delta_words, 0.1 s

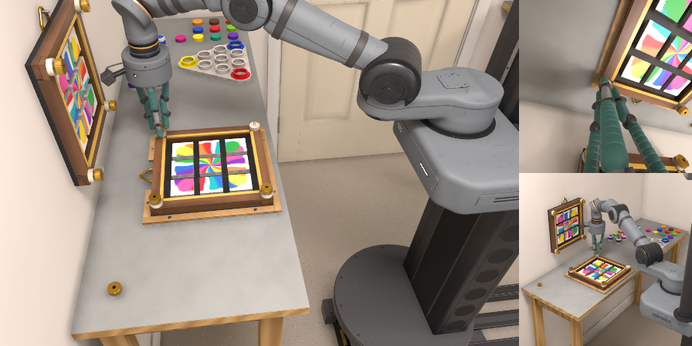R -243 644 842, -1 100 0, 94 1 -33, 22. Camera 700, 0 69 72, 100 0 0

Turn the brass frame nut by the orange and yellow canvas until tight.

R right 2 away 2 cw 1 close 9
